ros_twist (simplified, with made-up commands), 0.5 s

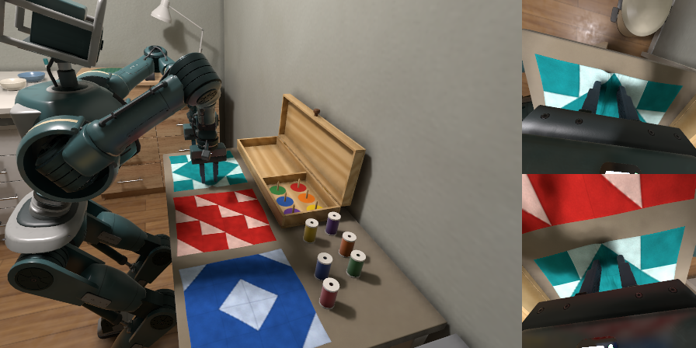R 365 20 813, 0 0 -100, -100 -2 0, 30. L 360 208 813, 0 0 -100, 100 1 0, 30. Base. Camera 249 -860 1354, 28 82 -51, 95 -29 5

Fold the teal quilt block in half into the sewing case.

right_twist: {linear: {x: 0.000, y: 0.000, z: -0.008}, angular: {x: 0.00, y: 0.00, z: 0.00}}
right_gripper: {position: 0.026}
left_twist: {linear: {x: 0.002, y: 0.002, z: -0.006}, angular: {x: 0.00, y: 0.00, z: 0.00}}
left_gripper: {position: 0.025}
cmd_vel: {linear: {x: 0.000, y: 0.000}, angular: {z: 0.000}}
